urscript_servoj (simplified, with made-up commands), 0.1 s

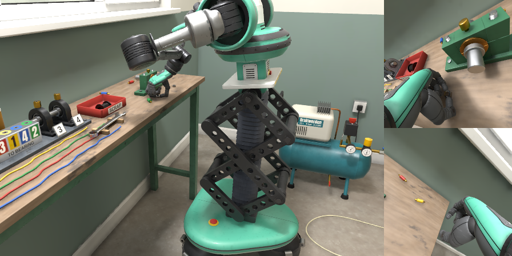R joints 131 95 -122 134 -120 62 -133, 446 -312 957, 6 0 -100, 100 0 6, 17, tips 15 24 125, 15 69 125, 6 44 75, -10 40 66, -21 39 60. L joints 77 33 -102 126 31 -103 123, 378 64 795, 1 0 -100, -89 -46 0, 7, tips 17 -31 106, 18 -62 107, 6 -43 75, -10 -40 66, -21 -39 60. Torso joints 230. Base. Camera -218 1233 1227, 32 -86 -40, -94 -35 1
right: servoj([2.2778, 1.6541, -2.1255, 2.3425, -2.0967, 1.0859, -2.3224])
right: rq_move(209)
right: set_thumb([0.015, 0.024, 0.125])
right: set_index([0.015, 0.069, 0.125])
right: set_middle([0.006, 0.044, 0.075])
right: set_ring([-0.010, 0.040, 0.066])
right: set_little([-0.021, 0.039, 0.060])
left: servoj([1.3493, 0.5679, -1.7830, 2.1997, 0.5410, -1.8062, 2.1531])
left: rq_move(237)
left: set_thumb([0.017, -0.031, 0.106])
left: set_index([0.018, -0.062, 0.107])
left: set_middle([0.006, -0.043, 0.075])
left: set_ring([-0.010, -0.040, 0.066])
left: set_little([-0.021, -0.039, 0.060])
set_torso([0.230])
set_base([0.000, 0.000, 0.0000])

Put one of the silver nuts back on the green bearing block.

right: set_thumb([0.015, 0.025, 0.124])
right: set_index([0.015, 0.070, 0.125])
right: set_ring([-0.010, 0.040, 0.067])
left: rq_move(245)
left: set_thumb([0.017, -0.033, 0.106])
left: set_index([0.018, -0.060, 0.108])
left: set_middle([0.006, -0.044, 0.074])
left: set_little([-0.021, -0.039, 0.059])
set_base([0.000, 0.000, -0.0002])
